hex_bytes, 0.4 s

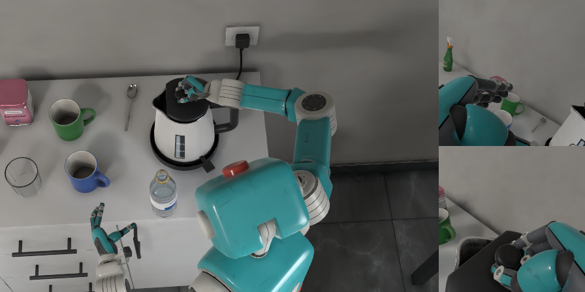R -34 1507 829, -63 75 -20, -31 -1 95, 3, tips 11 22 81, 10 40 82, 4 29 43, -6 26 38, -14 27 35. L -154 1437 506, 44 28 85, 87 12 -48, 63, tips 10 8 81, 14 -69 82, 3 -70 83, -8 -70 80, -19 -69 68. Camera 1745, 4 91 42, 100 -4 0

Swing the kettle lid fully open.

8477E67047C89397D6FFF8017DE80C7F583681080180080E800800800800800800802804801800800800000800800800800800800800800800800800800800800800
